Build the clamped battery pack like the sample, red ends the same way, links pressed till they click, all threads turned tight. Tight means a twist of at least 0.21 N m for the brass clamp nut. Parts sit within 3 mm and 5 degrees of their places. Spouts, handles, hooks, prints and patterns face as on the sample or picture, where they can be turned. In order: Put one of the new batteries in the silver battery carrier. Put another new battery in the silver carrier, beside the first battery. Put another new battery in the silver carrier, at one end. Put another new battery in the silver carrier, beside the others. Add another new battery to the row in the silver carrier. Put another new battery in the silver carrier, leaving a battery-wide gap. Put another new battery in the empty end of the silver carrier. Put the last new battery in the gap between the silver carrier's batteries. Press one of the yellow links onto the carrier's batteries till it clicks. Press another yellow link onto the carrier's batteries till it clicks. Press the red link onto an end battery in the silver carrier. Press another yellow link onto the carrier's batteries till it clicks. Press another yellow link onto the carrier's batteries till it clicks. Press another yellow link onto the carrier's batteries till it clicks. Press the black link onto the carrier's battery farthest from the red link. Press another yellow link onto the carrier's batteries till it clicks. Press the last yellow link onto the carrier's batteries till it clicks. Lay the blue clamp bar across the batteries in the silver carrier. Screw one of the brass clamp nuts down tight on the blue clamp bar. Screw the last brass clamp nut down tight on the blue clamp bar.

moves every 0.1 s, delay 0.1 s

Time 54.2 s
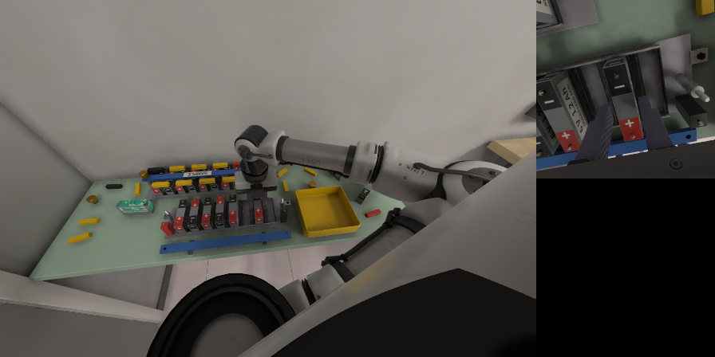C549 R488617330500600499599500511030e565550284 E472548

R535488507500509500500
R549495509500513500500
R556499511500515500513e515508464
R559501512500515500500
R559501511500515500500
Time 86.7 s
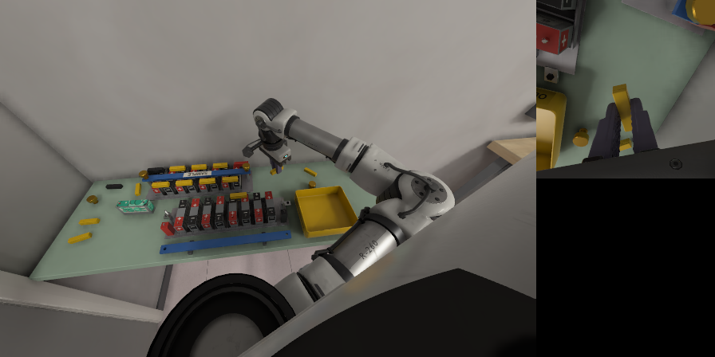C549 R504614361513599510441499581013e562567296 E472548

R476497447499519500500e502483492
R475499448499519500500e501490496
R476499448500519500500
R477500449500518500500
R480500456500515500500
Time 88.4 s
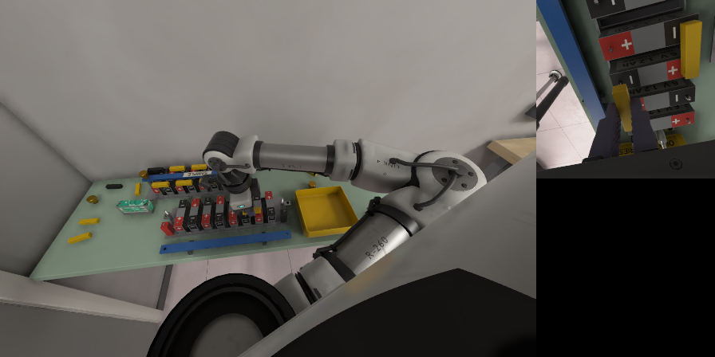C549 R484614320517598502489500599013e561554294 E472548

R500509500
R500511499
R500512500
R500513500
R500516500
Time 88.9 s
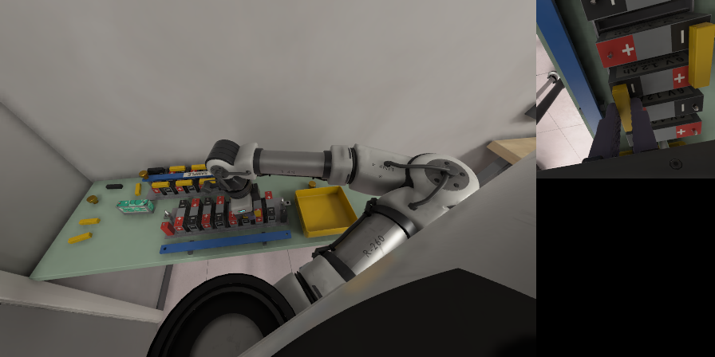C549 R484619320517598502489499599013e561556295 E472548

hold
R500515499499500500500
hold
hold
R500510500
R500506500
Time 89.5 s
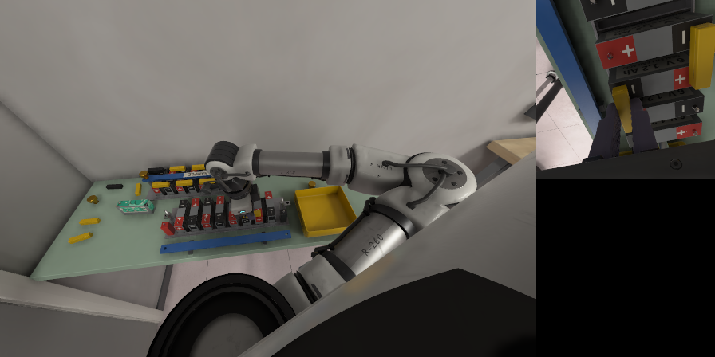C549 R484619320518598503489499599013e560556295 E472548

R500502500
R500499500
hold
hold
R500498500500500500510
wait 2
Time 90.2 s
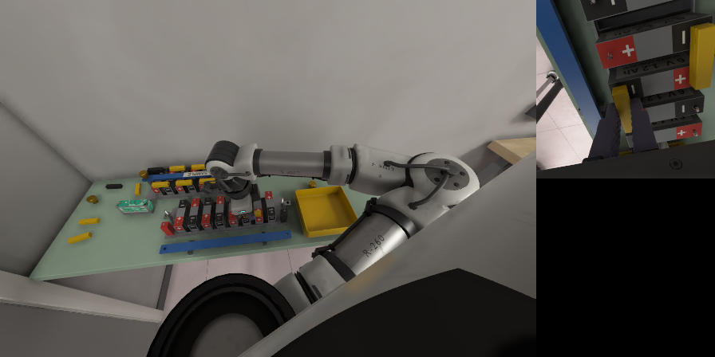C549 R484619320518598503489499599013e561555294 E472548

hold
hold
hold
R500493500
R501486500
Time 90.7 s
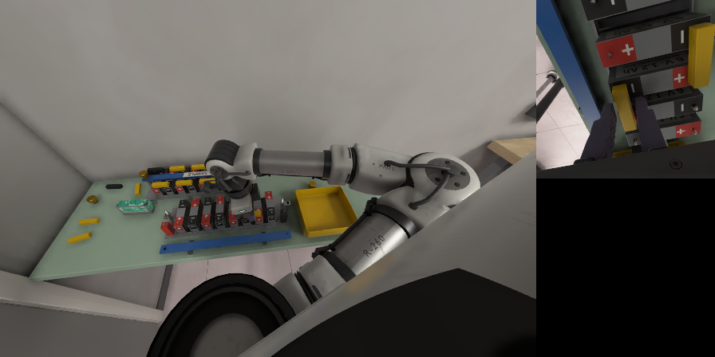C549 R484618320518598503489499599023e561555294 E472548

R505485500
R512489501499500501500
R527495503499499502500
R543499504499498502500
R554500504499497502500
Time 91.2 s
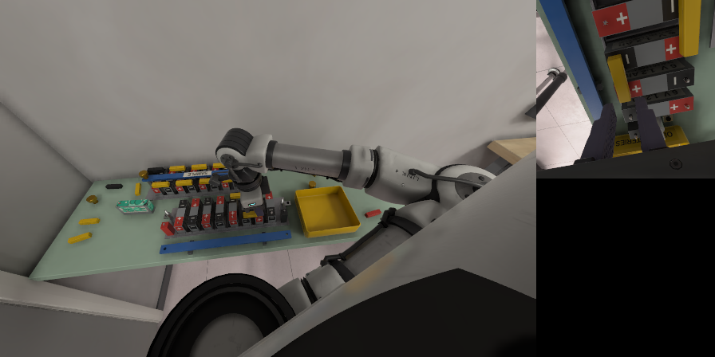C549 R493613320516599502488500599023e565554287 E472548

R555500505499497503500e522506441
R536501503e513509463
Re506521492
R500501501e503534509
Re500537513
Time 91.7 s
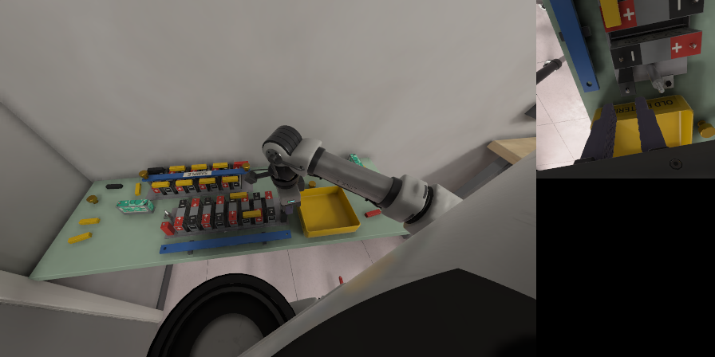C549 R511612322513599502485500599023e575562266 E472548

Re499537512
Re497538512
Re495537512
R513500501500499500511
R538500504500498502500e509502464
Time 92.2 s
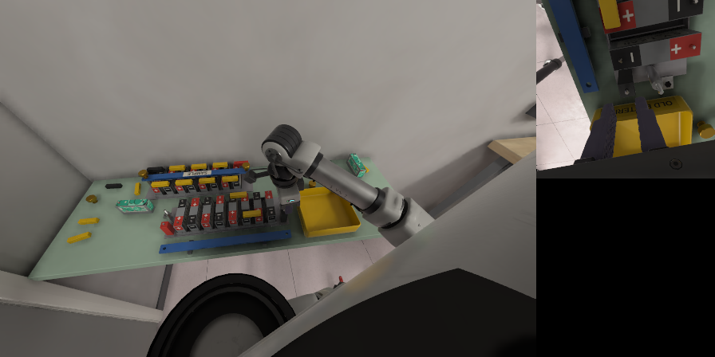C549 R511612322513599502484500599023e574582272 E472548

R557500505499498503500e513488446
R560500505499497503500e507510456
R539501504e500522481
R514501502e499514496
hold
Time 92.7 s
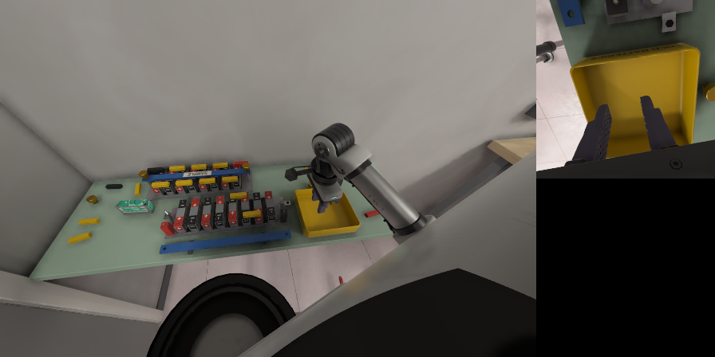C549 R535613324508600501481501598034e577587254 E472548

R499500500
hold
hold
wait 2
R499500500
hold
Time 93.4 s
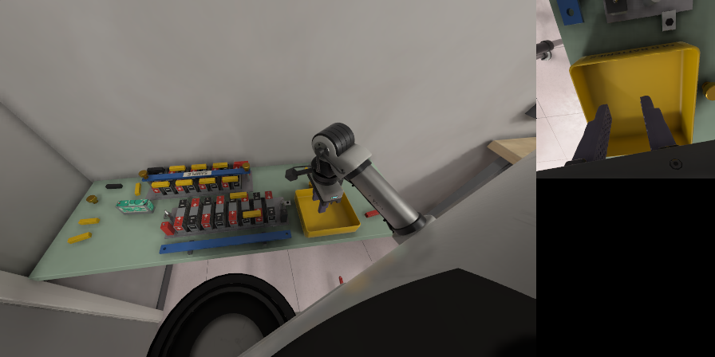C549 R535612324509600501481501598034e577588254 E472548

hold
hold
B500502496
B500507484
B500514467
R500500499 B501520451
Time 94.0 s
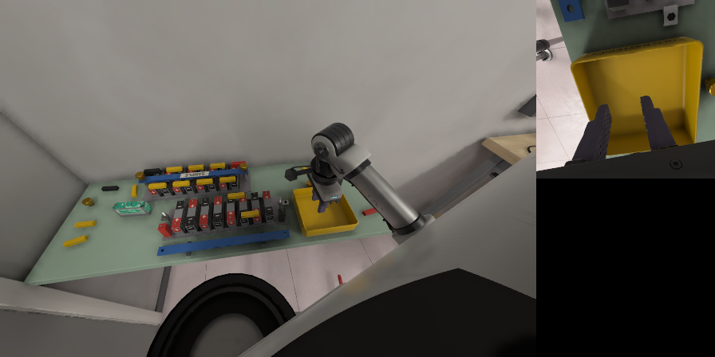C549 R535612324509600501481501598034e577588255 E472548

B501525441
B501526437
B501526439
B502522446
B501517457
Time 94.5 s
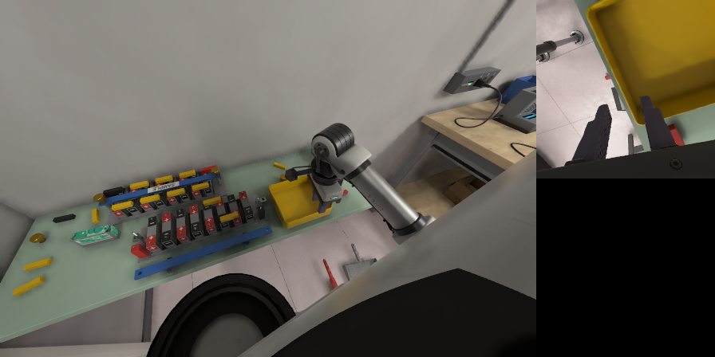C549 R535613324509600501481501598034e577588256 E472548

B501511473
hold
hold
hold
hold
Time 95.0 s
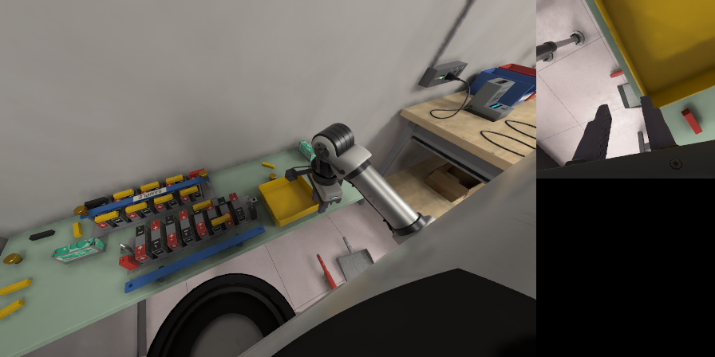C549 R535613324509600501481501598034e577588254 E472548

hold
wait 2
E504500
E524500
E552500
E576500
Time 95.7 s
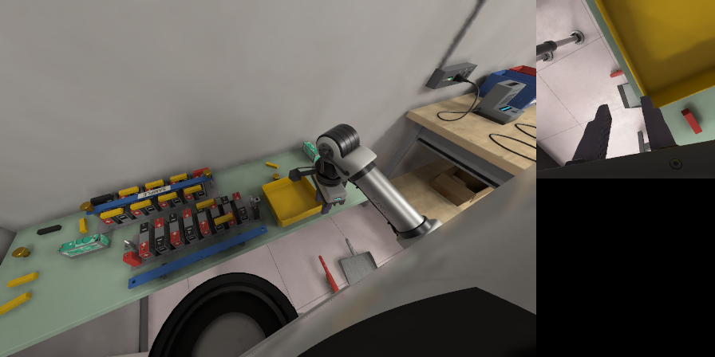C549 R540613322509600501486501599034e578588250 E475548

E580500
E560500
hold
hold
hold
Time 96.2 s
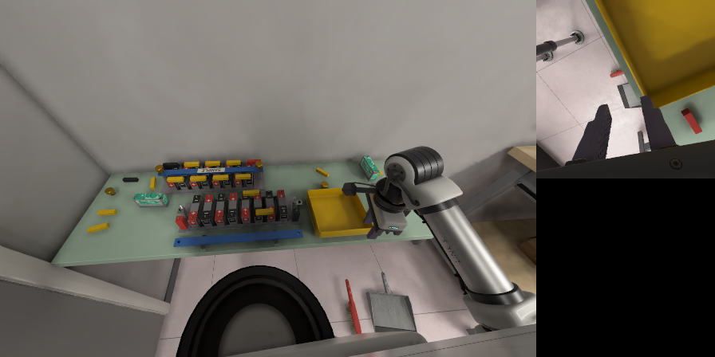C549 R566613303509600498518501598034e580588223 E493548

hold
hold
hold
R505500503500498500500
R511500508500496501500e502489501
R521501515500492502500e503476501
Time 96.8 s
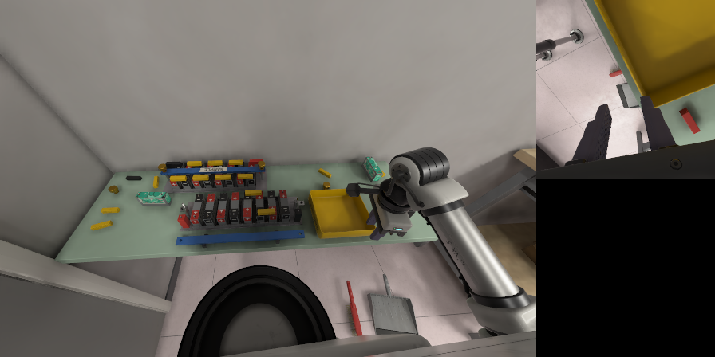C549 R568612304509600498516501599034e580588223 E494548

R531501521500488503500e503466505
R538501525500486504500
R541503527500485504500
R540508528500485503500
R537512526501486502500
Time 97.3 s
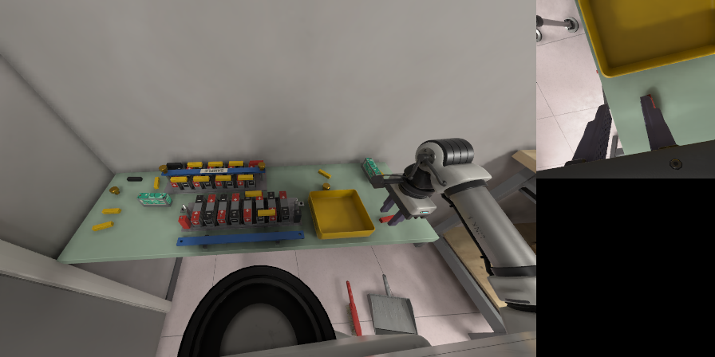C549 R586615316502600499493501600034e582579228 E494548

R528519519501489502500
R518524512501493501500
R509521507501496500500
R503515503e501480498
R501507501500500500500
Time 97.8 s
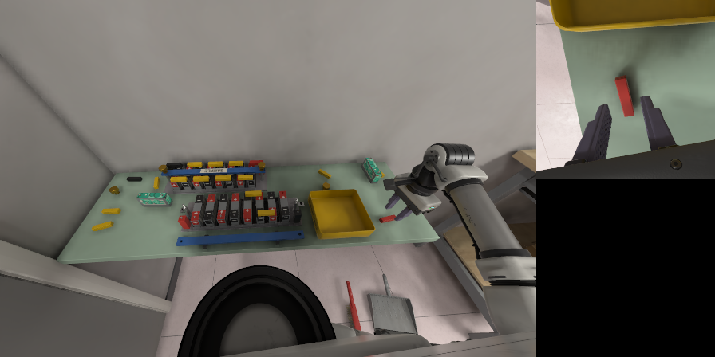C549 R597624324500600500478500598034e583582236 E494548

hold
hold
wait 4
R501500500
hold
hold
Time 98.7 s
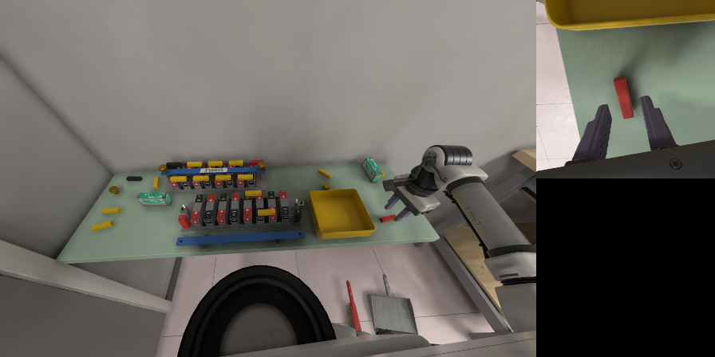C549 R598625324500600500479500598034e584576235 E494548

hold
R500509499
R500518498
R499520498
R499516499
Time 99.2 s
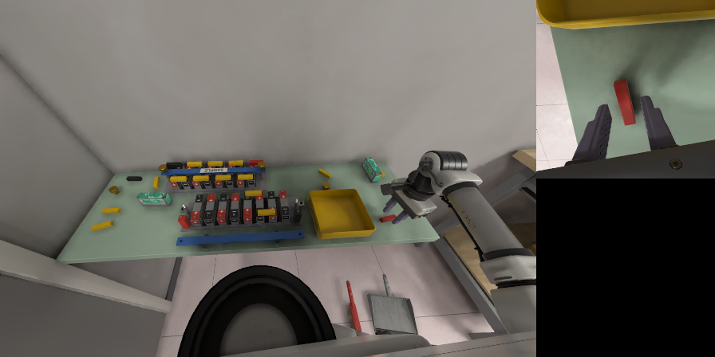C549 R598630323500600500479500598034e584578235 E494548

R500509500
hold
hold
R500500500500500500466
hold
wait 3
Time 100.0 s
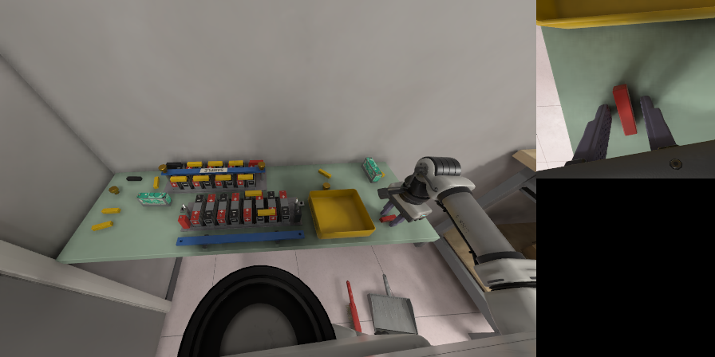C549 R598633323500600500479500598034e583580234 E494548

hold
hold
hold
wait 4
R500491500
R499482500
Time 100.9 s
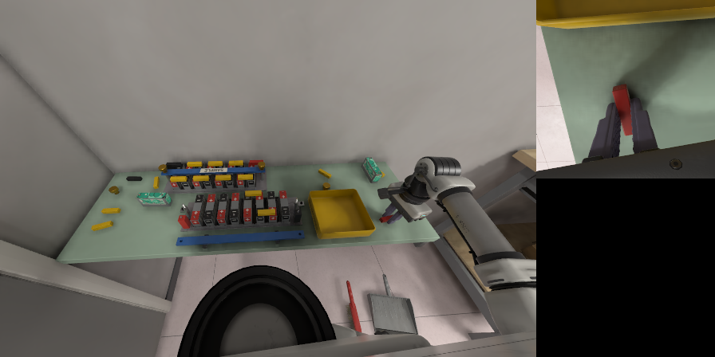C549 R598633323500600500479500598013e583580234 E494548

R494474500
R486471500500501500500
R468472499
R452477498500501500500
R442483498500502500500
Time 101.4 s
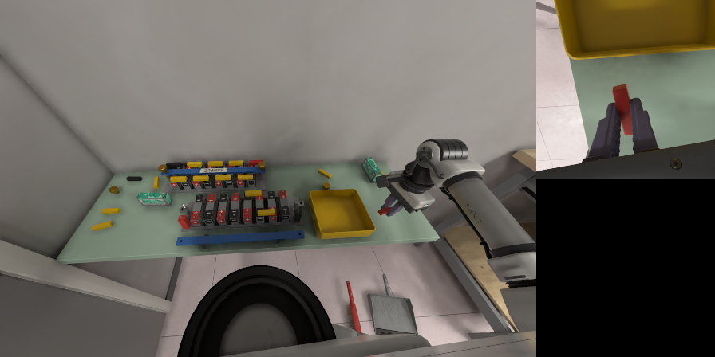C549 R588619323500600500480500598013e583573234 E494548

R438488498
R436492498500502501500
R436494498500502501500
R436496498500502501500
R436497498500502501500
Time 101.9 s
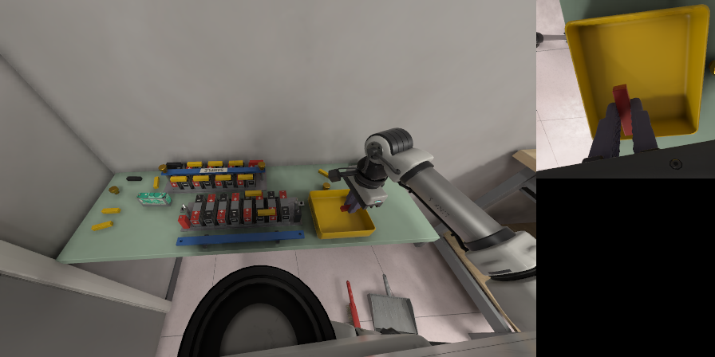C549 R555614322501600500483500599013e583568236 E494548

R436498498500502500500
R435498498
R435499498500502501500
R436500497
R436500498500502501500
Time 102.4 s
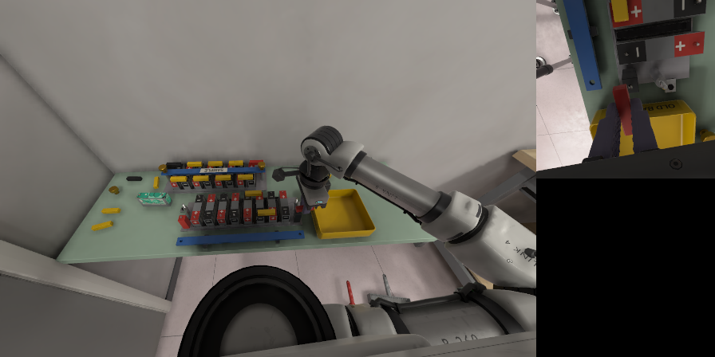C549 R521613321501600500487500599013e583563254 E494548

R436500498
R435500498500502501500
R435500498500502501500
R436500498500502500500
R436500498500502500500
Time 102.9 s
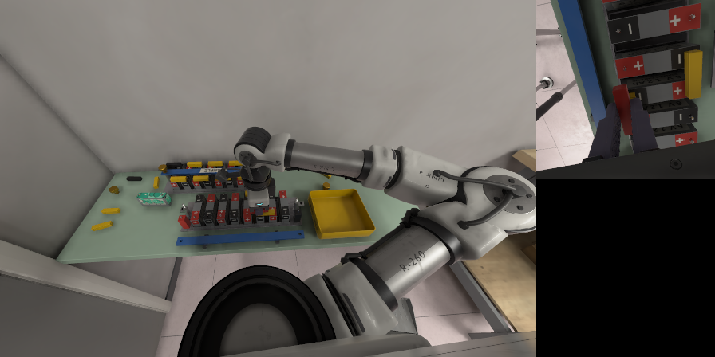C549 R486613320500600500490500599013e573554285 E494548

R436500498500502501500
R436501498500502501500
R436501499e441495548
R438501499500502500500e442506544
R447501498e448509534
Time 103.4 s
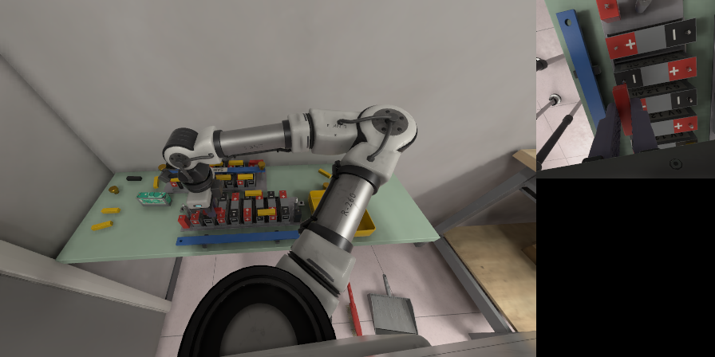C549 R452613319501600500493500600013e545546316 E494548

R458501498501501501500
R473503499
R485505500
hold
R498501500
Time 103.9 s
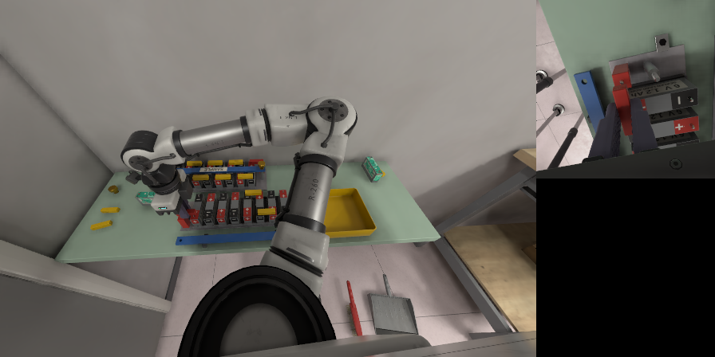C549 R436614318500600500495500600013e525548327 E494548

R500500500
hold
hold
R499505500
R498511500
R498514500
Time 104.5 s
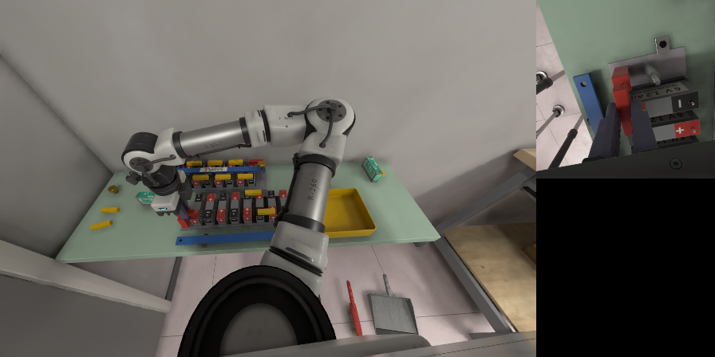C549 R435615318500600500495500600013e525548328 E494548

R499514500
R500514500
R500515500
R500516500
hold
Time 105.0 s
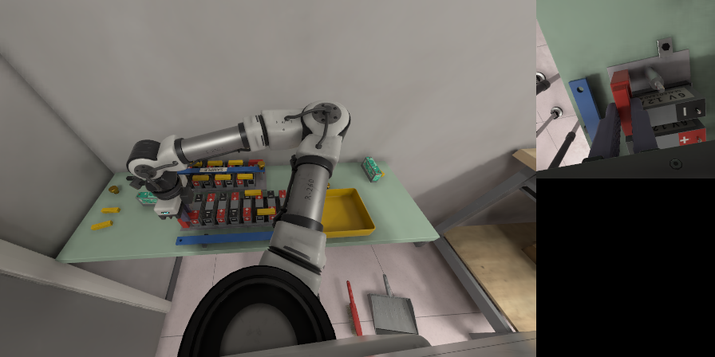C549 R435619319499600501495499600013e524550329 E494548

hold
hold
R500511500
R500506500
R500502500
R500499500
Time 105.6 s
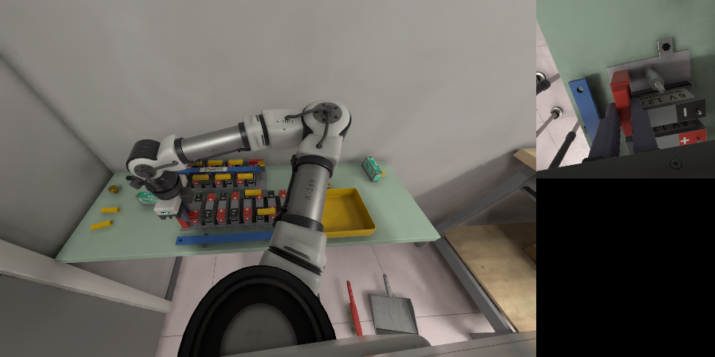C549 R435619319499600501495499600013e524550328 E494548

hold
hold
R500499500499500499510
hold
hold
R500499500500501500500
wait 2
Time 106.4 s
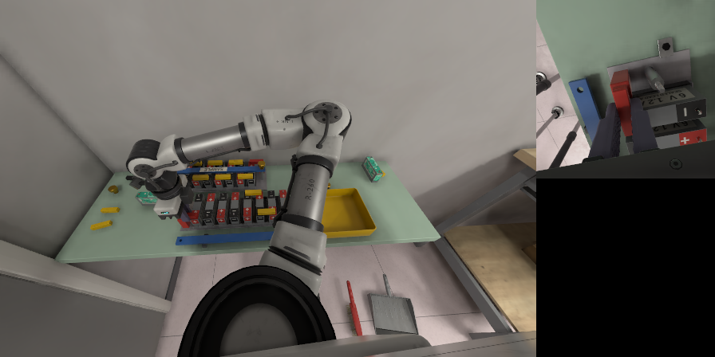C549 R435619318499600500495500600013e524550328 E494548

hold
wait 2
R500500500
hold
hold
R500492500
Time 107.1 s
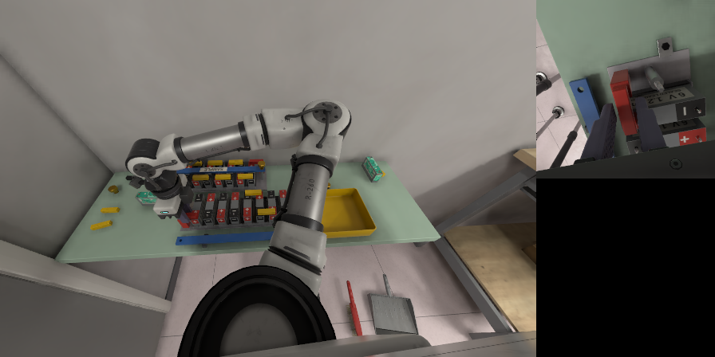C549 R435618318500600500495500600023e524550328 E494548

R500485500
R496484501500499500500
R489487500500498501500
R474493500499497503500
R458498500498496504511
